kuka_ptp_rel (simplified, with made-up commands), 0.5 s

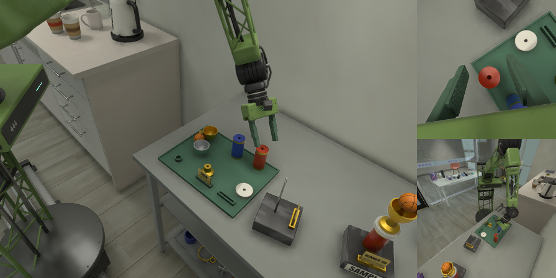R joints -5 56 101 -73 35 -40, 924 -60 144, 21 -54 -82, -93 -36 0, 62. Torso joints 816. Base. Camera 643 -708 766, 10 73 -67, 99 -10 4

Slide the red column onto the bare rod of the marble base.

PTP_REL {A1 -1.37, A2 -0.61, A3 2.11, A4 -5.49, A5 -1.58, A6 2.12}
GRIP(64.8)
